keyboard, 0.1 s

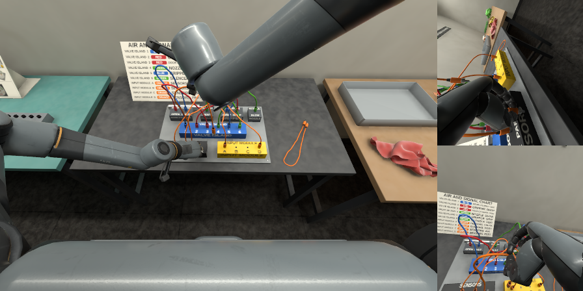R -65 335 417, -31 94 15, 42 -1 91, 0, tips 17 35 108, 24 50 109, 6 45 64, -14 42 56. L -114 643 375, -13 86 50, -98 -3 -20, 6, tips 16 -35 123, 24 -57 125, 6 -58 125, -13 -52 121. Base. Head 0 57. Camera 715, 0 84 54, 100 0 0

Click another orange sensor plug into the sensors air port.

L> index 0 -1 0 ring 0 -2 0
